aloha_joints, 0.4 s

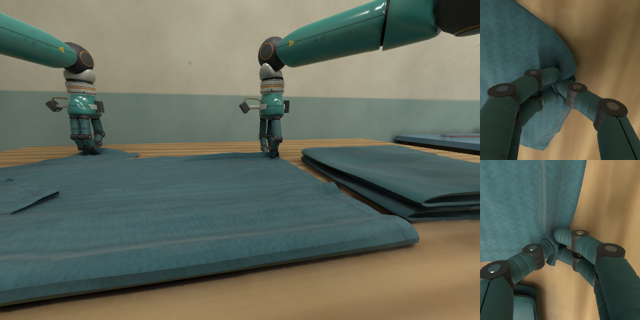R joints 119 43 -79 69 -86 89 -138, 623 -84 22, 0 -2 -100, 98 18 0, 0, tips 0 -14 145, 12 2 146, -12 3 146. L joints 111 67 -77 48 -84 89 16, 658 430 24, 0 2 -100, 98 17 0, 0, tips 0 5 146, 12 -8 147, -12 -8 147. Torso joints 325. Base. Head 0 15. Camera 182 0 115, 97 0 -26, 0 -100 0
[1.937, 1.171, -1.353, 0.833, -1.471, 1.550, 0.278, 0.00, 0.000, 0.005, 0.146, 0.012, -0.008, 0.147, -0.012, -0.008, 0.147, 2.079, 0.747, -1.371, 1.198, -1.504, 1.553, -2.412, 0.00, 0.000, -0.014, 0.145, 0.012, 0.002, 0.146, -0.012, 0.003, 0.146, 0.325, 0.000, 0.000, 0.000, -0.002, 0.260]

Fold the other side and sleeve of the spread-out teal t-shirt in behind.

[1.969, 1.187, -1.347, 0.845, -1.474, 1.586, 0.284, 0.00, 0.000, -0.010, 0.138, 0.012, 0.004, 0.142, -0.012, 0.002, 0.142, 2.101, 0.757, -1.360, 1.207, -1.492, 1.579, -2.407, 0.00, 0.000, -0.002, 0.140, 0.012, -0.008, 0.142, -0.012, -0.005, 0.142, 0.325, 0.000, 0.000, 0.000, -0.005, 0.260]
